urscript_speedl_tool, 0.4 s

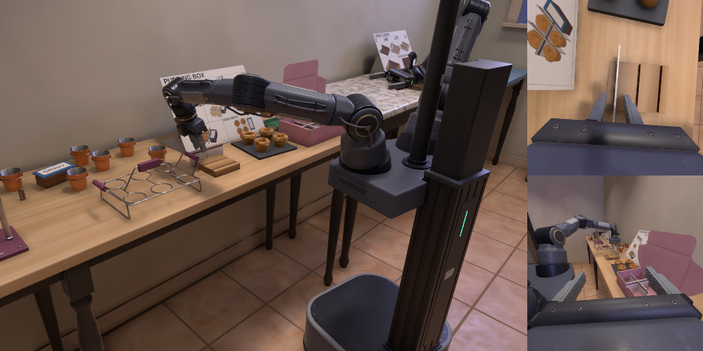R 480 351 1612, -91 7 -41, -42 -11 90, 110. L -209 529 1311, 25 94 24, 69 0 -72, 30. Base. Camera 598, 1 44 90, 100 -3 0

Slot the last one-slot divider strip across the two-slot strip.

speedl(in_tool([0.000, 0.000, 0.000, 0.00, 0.00, 0.00]), a=5) # right
rq_move(0) # right
speedl(in_tool([0.000, -0.002, 0.049, 0.00, 0.00, 0.00]), a=5) # left
rq_move(185) # left
set_base([0.000, 0.000, 0.000])
